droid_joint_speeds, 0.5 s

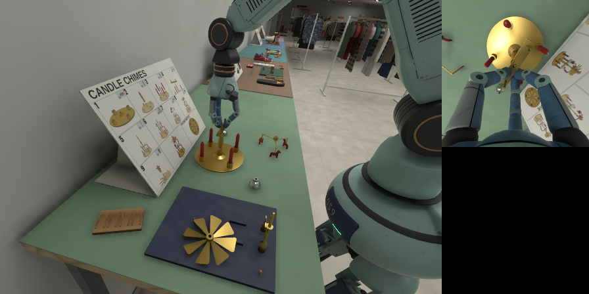R joints 28 22 104 7 50 -19, 412 -208 124, -2 5 -100, 97 -24 -3, 4, tips 0 -16 146, 5 3 147, -6 4 146. Torso joints 282. Base. Camera 440 390 423, -5 -84 -55, -100 1 8

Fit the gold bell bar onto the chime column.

[0.00, 0.03, 0.01, 0.00, -0.04, -0.01, 1.00, 0.000, 0.000, 0.000, 0.000, 0.000, 0.000, 0.000, 0.000, 0.000, 0.000, 0.000, 0.000, 0.000]
